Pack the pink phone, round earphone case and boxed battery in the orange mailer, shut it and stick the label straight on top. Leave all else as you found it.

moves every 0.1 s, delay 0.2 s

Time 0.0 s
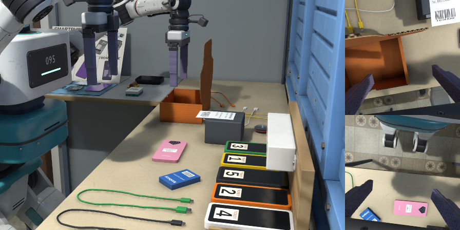C516 R450558528500600500526500597128e428504457 L503576604500600500474500403128e451520657

hold
R500498500 L500498500
R500493500e500493500 L500493500e500493500
R500487500e500486500 L500487500e500486500
R500482500e500481500 L500481500e500481500
R500477500e500479501 L500477500e500479499
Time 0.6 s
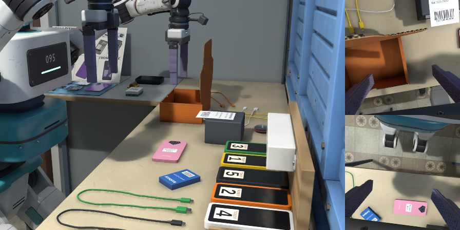C516 R450555528500600500526500597128e428501457 L503573604500600500474500403128e451517657

R500475500e500478501 L500475500e500478499
R500476500e500479501 L500476500e500479500
R500479500e500479500 L500479500e500480500
R500480500e500479500 L500481500e500479500
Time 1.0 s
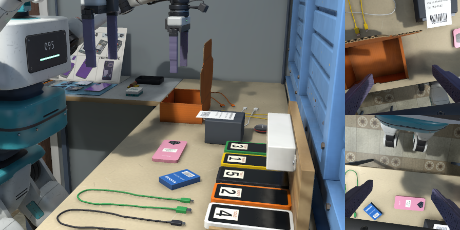C516 R450545528500600500526500597128e427491457 L503562604500600500474500403128e451507657

R500480500e500479500 L500480500e500479500
R500480500e500480500 L500480500e500480500
R500481500e500481500 L500480500e500480500
R500481500e500481500 L500481500e500481500
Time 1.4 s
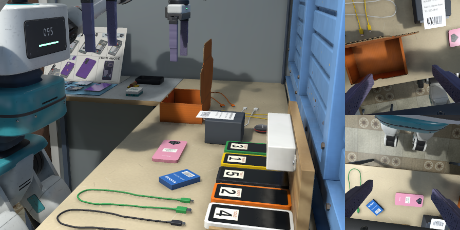C516 R450535528500600500526500597128e427482457 L503553604500600500474500403128e451498657

R500480500e500481500 L500481500e500481500
R500481500e500481500 L500481500e500481500
R500482500e500481500 L500481500e500481500
R500482500e500481500 L500482500e500481500
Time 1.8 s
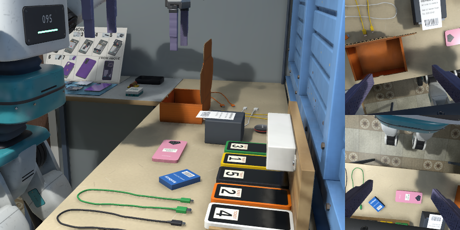C516 R450526528500600500526500597128e427474457 L503544604500600500474500403128e450490657

R500484500e501482499 L500485500e500482501
R500490500e501486499 L500490500e500486501
hold
hold
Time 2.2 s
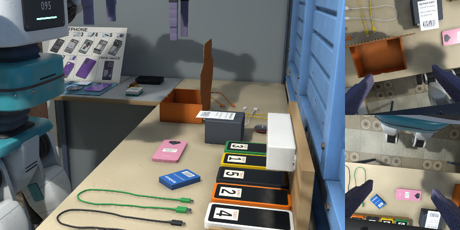C516 R450520528500600500526500597128e428466457 L503538604500600500474500403128e451482657

hold
hold
hold
B500500501
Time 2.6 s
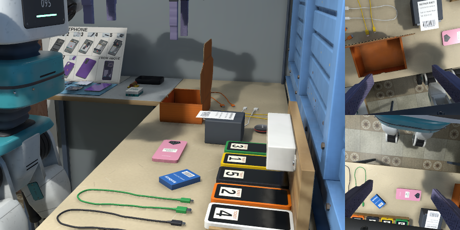C516 R450520528500600500526500597128e428466457 L503538604500600500474500403128e451482657

B500500506
B500500515
B500500525
R500500501 L500500501 B500500534
B500500542
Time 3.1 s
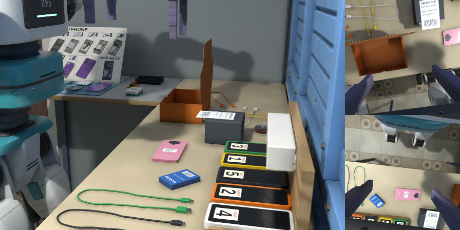C516 R451520530500600500523500597128e431466459 L501538608500600500477500403128e446482660

L499500501 B500500550
B500500557
B500500564
B500500569
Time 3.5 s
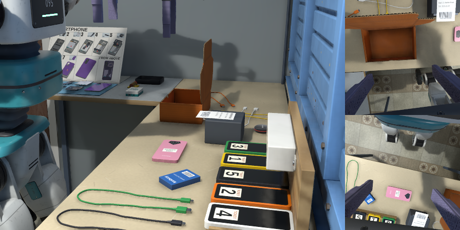C516 R453520542500600500507500600128e444466469 L489538628500600500493500400128e428482670

L500500501 B500500573
B500500576
B500500579
B500500580
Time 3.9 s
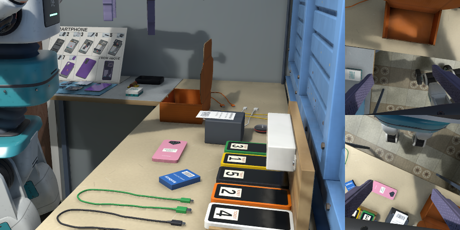C516 R453520557500600500488500599128e460466486 L472538648500600500512500401128e399482678

B500500579
B500500578
B500500576
B500500572
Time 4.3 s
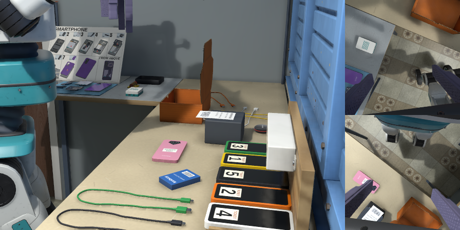C516 R448520575500600500464500593128e473466508 L444538668500600500536500407128e367482679

B500500567
R500500500 B500500562
B500500555
B500500548
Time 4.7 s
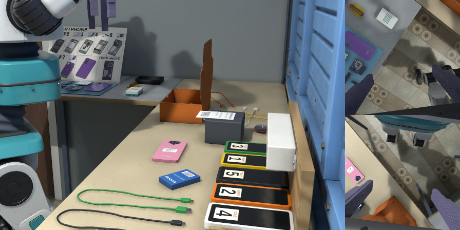C516 R440520590500600500444500583128e479466529 L417538680500600500556500417128e339482674

L501500499 B500500540
B500500532
B500500523
B500500513
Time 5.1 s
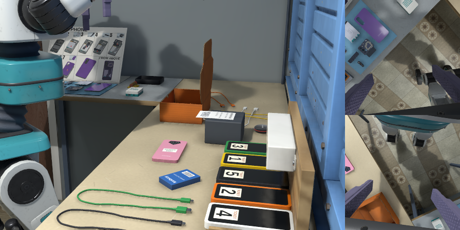C516 R434520599500600500433500575128e480466542 L398538684500600500567500425128e324482669

R501500499 L501500500 B502500504
B512500500
R501500500 B527500500
L502501502 B541500501
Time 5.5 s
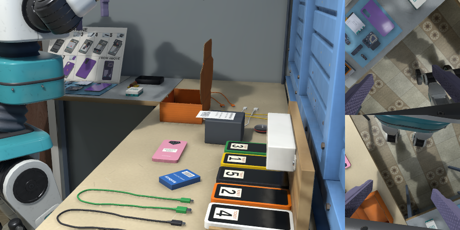C516 R432520601500600500431500572128e482466546 L394538685500600500569500428128e323482669

B550500501
B552500501
B547500501
B536500500
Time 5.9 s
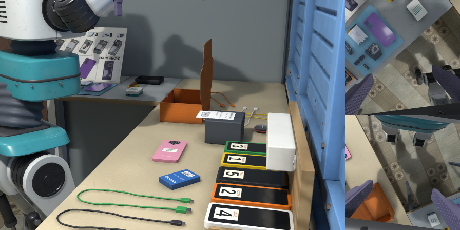C516 R446520614500600500431500572128e497466560 L407538698500600500569500428128e337482683

B520500500
B506500498
B499500489
B498500476
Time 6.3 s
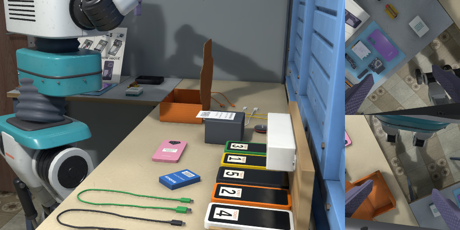C516 R456521624500600500431500572128e504466567 L418539708499600500569500428128e345482690

L502500500 B499500464
B500500452
R501500499 L502500500 B500500442
B501500435
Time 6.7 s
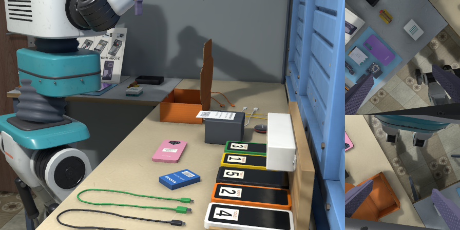C516 R459520618500600500437500578128e503466556 L428538705500600500563500422128e357482695

B501500430
B500500427
B500500426
B500500427
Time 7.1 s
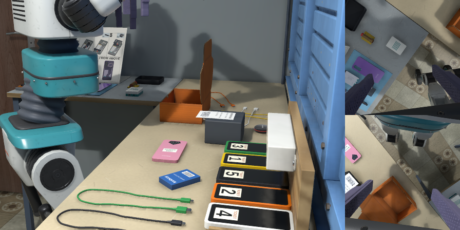C516 R468520605500600500454500589128e498466534 L456538697500600500546500411128e385482701

B500500432
B500500438
B500500447
B500500457
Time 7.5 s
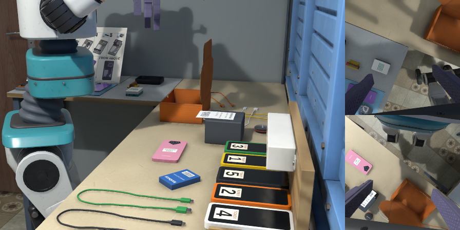C516 R474520589500600500475500597128e488466514 L482538681500600500525500403128e413482701

B500500469
L499500501 B500500482
R500500501
L499500501
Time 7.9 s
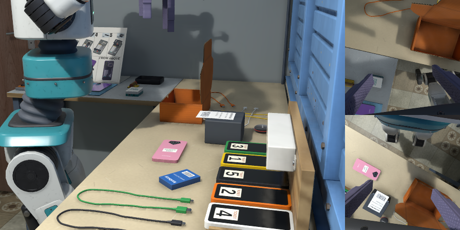C516 R476520580500600500487500599128e482466506 L495538671500600500514500401128e427482699

hold
R500500500
hold
hold
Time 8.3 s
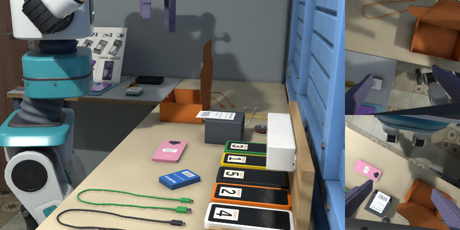C516 R476520580500600500487500599128e482466506 L495538671500600500513500401128e426482700

hold
B500500507
B500500522
L499500501 B500500535
B500500537
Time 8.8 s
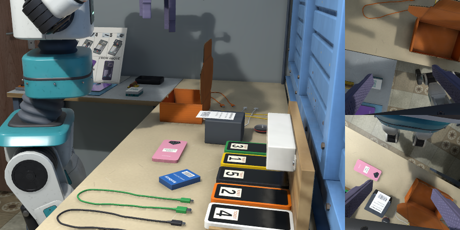C516 R476520581500600500485500599128e484466509 L493538672500600500515500401128e422482700

B500500526
hold
L501500498
L501500499
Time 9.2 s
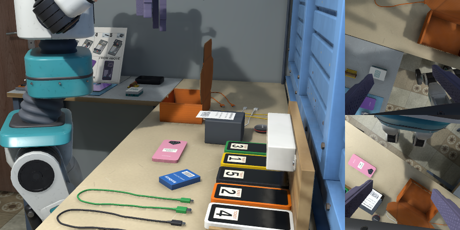C516 R474520588500600500476500597128e488466515 L483538681500600500524500403128e412482702

hold
hold
hold
R501504497500503500489 L501500506
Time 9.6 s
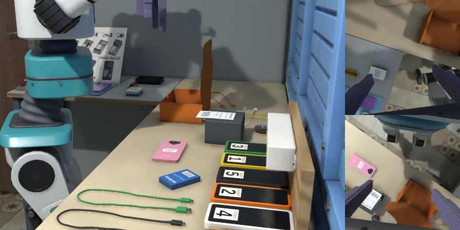C516 R474520588500600500477500597128e488466515 L484538680500600500524500403128e412482701

R502508494501506501500 L503500513
R503514489501510501500 L505500523
R505519485501514501500 L507500530
R506522483502517502500 L508500534
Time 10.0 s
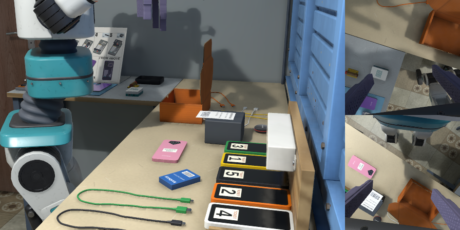C516 R475524585499600501485499599128e489467511 L485538686500600500524500403128e412483702

R506523483502518503500 L508500533
R506524482502518502500 L506500525
R506523482501518502500e499507475 L504500516
R506523482501518502500 L502500508
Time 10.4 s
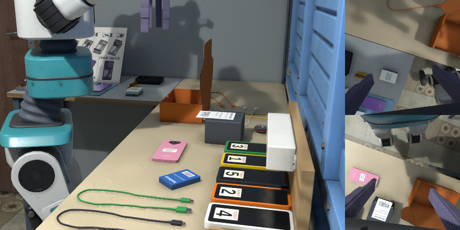C516 R478533579497600504509496600117e491472500 L488538698500600499524499403128e414485702

R506523482502518502500
R506524482502517502500 L500500500
R506523482502517502500
R506523482501518502500
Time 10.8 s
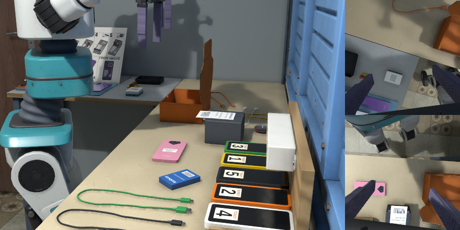C516 R480543571496600508536494593117e490477489 L488538701500600500523500403128e415485702

R506523482501518501500
R507524482502518501500
R507523482502518502500e492512477
R506523482501517502500e492511479
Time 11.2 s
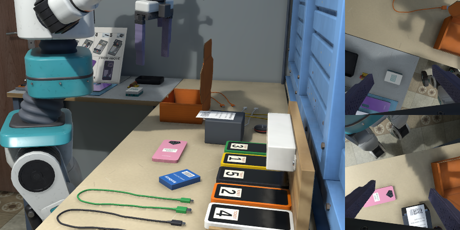C516 R483554563496599512560493579117e488483478 L488538701500600500524500403128e414485702

R506523483501517502500e492513479
R507524483502518502500
R507524482502518501500
R507523481501518501500
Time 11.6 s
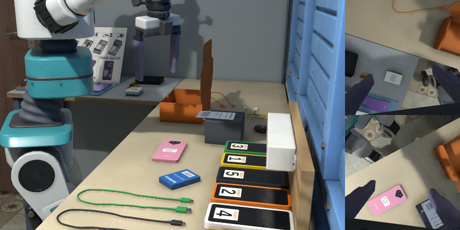C516 R486564555496599516580494560117e484489469 L488538701500600500524500403128e414485702

R507523482501518502500
R507523482502517502500
R506523482502517501500
R507523482501518501500
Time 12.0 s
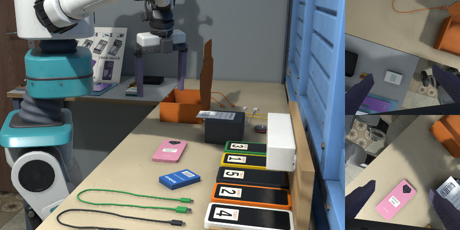C516 R489575547498598519593495535117e479497459 L488538701500600500524500403128e414485702

R507523482501518502500
R507524482502518502500
R507524482502518501500
R507522482501517501500
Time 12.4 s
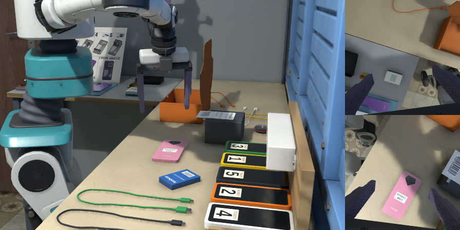C516 R492585539501598522600497508117e472505452 L488538701500600500524500403128e414485702

R506520484501515502500
R505515488501512501500
R503510492501508500500
R501505496500504500500
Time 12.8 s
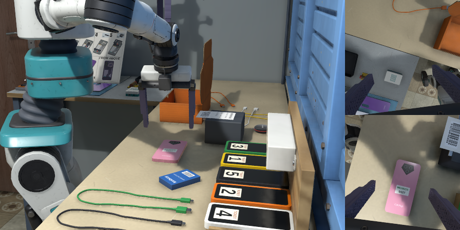C516 R495595532504597523599500484117e466509448 L488538701500600500524500403128e414485702

hold
hold
R500504501
R500511501
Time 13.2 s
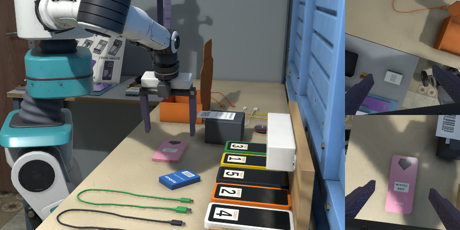C516 R495597530505597524598500478117e465510447 L488538701500600500524500403128e414485702

R500519502
R500524503500500500478
R500524503
R500520503
